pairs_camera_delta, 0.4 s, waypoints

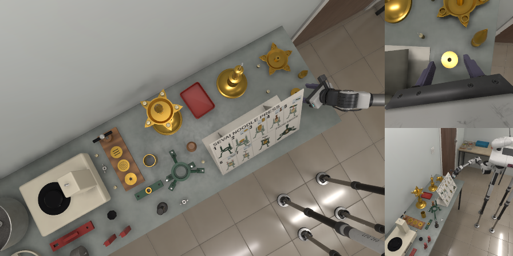R 499 -162 1224, -39 -25 89, 69 -72 10, 68. Base. Camera 2056, 0 -10 -99

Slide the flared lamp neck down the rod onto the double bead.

position x=-9 y=-1 z=+51 | base forward=+0 left=+0 turn_left=+0.0
